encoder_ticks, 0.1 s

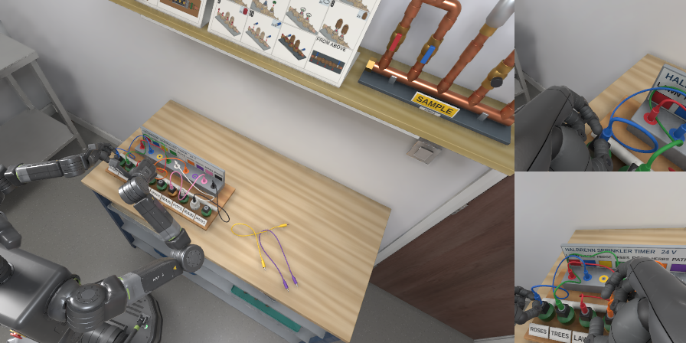R joints 66 31 -35 121 47 -90 89, 518 -66 1046, 18 67 -72, 96 -26 0, 14, tips 17 27 106, 17 68 108, 6 43 74, -10 40 66, -22 39 60. L joints 73 34 -64 110 24 -86 123, 601 96 944, 48 -49 -72, -71 -71 1, 1, tips 17 -35 106, 19 -56 107, 7 -45 63, -10 -43 56, -22 -42 51. Torso joints 220. Base. Camera 26 -623 2035, 55 10 -83, 32 -94 10
2801,2402,1654,3420,2580,1025,3061,14,17,27,106,17,68,108,6,43,74,-10,40,66,-22,39,60,2877,2432,1318,3299,2326,1067,3450,1,17,-35,106,19,-56,107,7,-45,63,-10,-43,56,-22,-42,51,220,0,0,2048

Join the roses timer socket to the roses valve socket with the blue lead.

2801,2402,1654,3419,2581,1025,3060,14,17,27,106,17,67,107,6,43,74,-10,40,66,-21,40,59,2868,2429,1313,3294,2316,1076,3453,0,19,-52,96,22,-41,98,7,-44,62,-11,-42,56,-22,-42,51,220,0,0,2048
